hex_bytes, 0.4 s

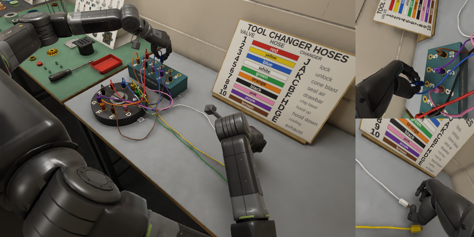R 214 605 425, 1 100 0, 82 -1 58, 15, tips 17 26 107, 17 68 108, 6 43 74, -10 40 66, -21 39 60. L -67 522 861, -1 94 34, -100 1 -6, 7, tips 15 -33 124, 25 -57 126, 7 -55 126, -10 -42 56, -22 -41 51. Base. Camera 645, 0 73 68, 100 0 0

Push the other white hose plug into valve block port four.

800800800800800800D9080080080080080080080080080080080080080080080080A8128628428757CAFFF800800800800800800800800800800800800800800800800800800
